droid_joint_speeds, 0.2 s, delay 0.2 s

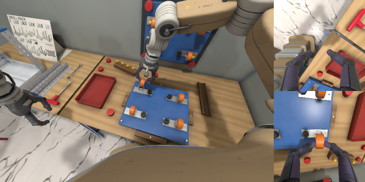R joints 109 20 -113 92 -63 14 105, 445 -146 134, 9 15 -98, 51 84 17, 17, tips 0 -16 144, 0 18 145. L joints 123 45 -127 119 -68 13 -18, 349 321 140, 0 0 -100, 100 5 0, 42, tips 0 30 146, 0 -29 147. Torso joints 514. Base. Camera 92 -17 553, 56 -14 -81, -25 -97 0

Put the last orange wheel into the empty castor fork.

[-0.02, -0.02, 0.00, -0.01, 0.01, -0.02, 0.00, 0.98, 0.000, 0.000, 0.000, 0.000, 0.000, 0.000, 0.00, 0.00, 0.00, 0.00, 0.00, 0.00, 0.00, 0.66, 0.000, 0.000, 0.000, 0.000, 0.000, 0.000, 0.000, 0.000, 0.000, 0.00]
